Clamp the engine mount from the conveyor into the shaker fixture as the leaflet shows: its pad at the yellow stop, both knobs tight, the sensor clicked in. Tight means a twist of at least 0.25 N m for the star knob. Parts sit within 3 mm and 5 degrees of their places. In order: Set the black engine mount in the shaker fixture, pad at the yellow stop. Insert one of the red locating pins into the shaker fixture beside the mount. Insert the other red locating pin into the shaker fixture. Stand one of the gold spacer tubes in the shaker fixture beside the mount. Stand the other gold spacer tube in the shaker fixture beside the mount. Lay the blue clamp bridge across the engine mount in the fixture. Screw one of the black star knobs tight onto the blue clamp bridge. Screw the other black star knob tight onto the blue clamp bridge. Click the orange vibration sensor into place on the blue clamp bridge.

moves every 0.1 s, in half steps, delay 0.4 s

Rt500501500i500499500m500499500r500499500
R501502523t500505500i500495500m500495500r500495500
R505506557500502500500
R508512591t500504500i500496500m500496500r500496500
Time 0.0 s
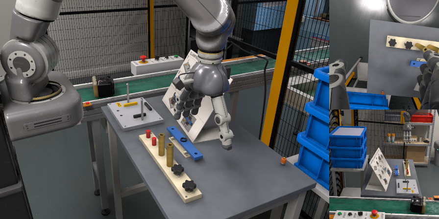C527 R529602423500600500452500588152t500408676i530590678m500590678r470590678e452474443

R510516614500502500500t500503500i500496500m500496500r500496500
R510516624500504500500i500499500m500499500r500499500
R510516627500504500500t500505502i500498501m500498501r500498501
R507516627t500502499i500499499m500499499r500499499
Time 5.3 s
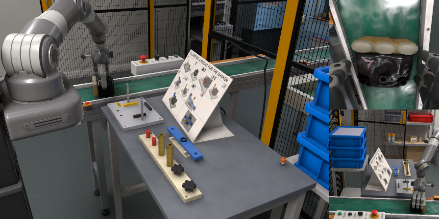C527 R420655631500600499475501597142t500416676i530582678m500582678r470582678e415547541

Rt500505500i500496500m500496500r500496500
Rt500513500i500488500m500488500r500488500
hold
Ri500489500m500489500r500489500
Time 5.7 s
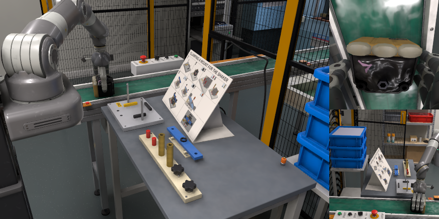C527 R420658631500600500475500597142t500416676i530582678m500582678r470582678e415549541

Rt500495500i500488500m500488500r500488500
Rt500498501i500499500m500499500r500499500
Rt500511503i500497501m500496501r500496501
Rt500525503i500494501m500494501r500493501
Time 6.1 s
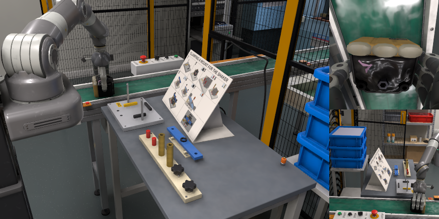C527 R420658631500600500475500597121t500426676i530571678m500571678r470571678e415549541

R502494499t500527502i500490501m500490501r500490501
R498466501t500527501i500484501m500484501r500484501
R500428503500504500500m500483501r500483501
R501388502500520500500i500483501
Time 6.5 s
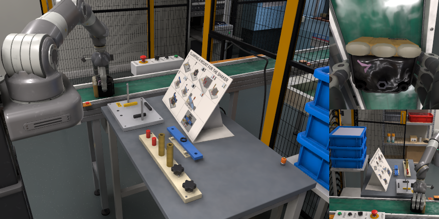C527 R420658631500600500475500597121t500425677i530569678m500569678r470569678e415549541

R502364496500538500500
R509364486500548500500
R520378472500552500500
R539414444498552501500
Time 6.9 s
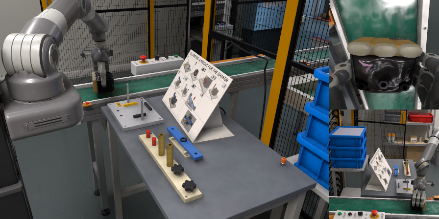C527 R420649631500600500478500598118t500428677i530569678m500569678r470569678e415544540

R556450421497548500500e503412455
R568476408497546500500e505418451
R570486401498546501500
R575492394500546500500
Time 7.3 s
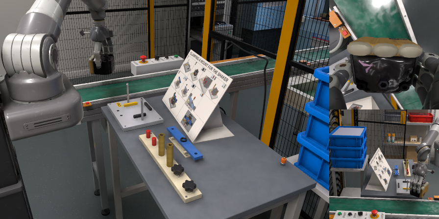C527 R423622627500600501515499599118t500428677i530569678m500569678r470569678e414524534

R575494394499544498500
R576494396497544500500
R575494397498546501500
R576496396498546501500
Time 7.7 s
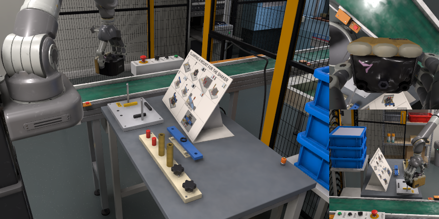C527 R439619606500600501550499586118t500428677i530569678m500569678r470569678e416505523

R575498397497544500500
R559522416497536500500
R541554443500524500500e515512511
R522580467500514500500
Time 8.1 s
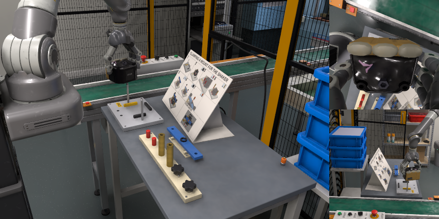C527 R456619583500600501578499563118t500428677i530569678m500569678r470569678e420493512

R506588489
R499578498
R498562501
R500534500
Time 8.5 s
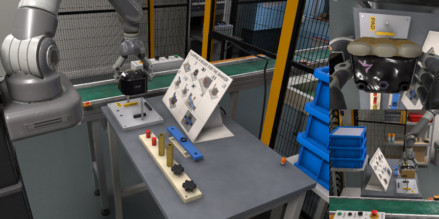C527 R468628567500600501591500542118t500428677i530569678m500569678r470569678e424490508

R499508498
hold
hold
hold
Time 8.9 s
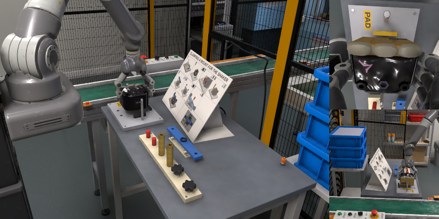C527 R468646567500600500591500541118t500428677i530569678m500569678r470569678e428500517

hold
R500502497t500523501
R499510496t500521501i500485501m500484501r500484501
R499514498500502500500t500520501m500485501r500485501
R500512500t500519502i500486501m500486501r500486501
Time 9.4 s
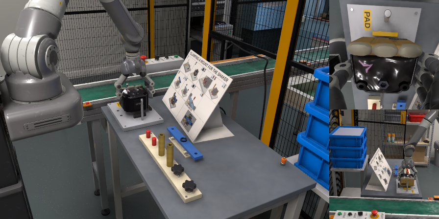C527 R468646567500600500591500542118t500428677i530569678m500569678r470569678e429501517

R501510502i500487501m500487501r500487501
R503508500t500518502
R500502500
Ri500488501
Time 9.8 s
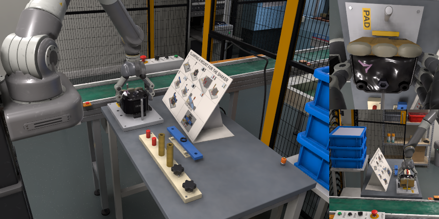C527 R468649566500600500591500541118t500427676i530568678m500569678r470569678e429502519

hold
hold
R502500499t500516502i500494501m500488501r500494501
Rt500511503i500499501m500493502r500498501
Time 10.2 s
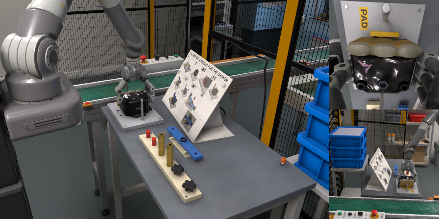C527 R469652567500600500591500541118t500427676i530568678m500569678r470569678e430504520

Rt500497503i500515499m500502502r500515499
Rt500489502i500543487m500510502r500538490
Rt500482498i500549480m500513500r500545484
Rt500485497i500534483m500517498r500532485
Rt500492498i500516489r500517489
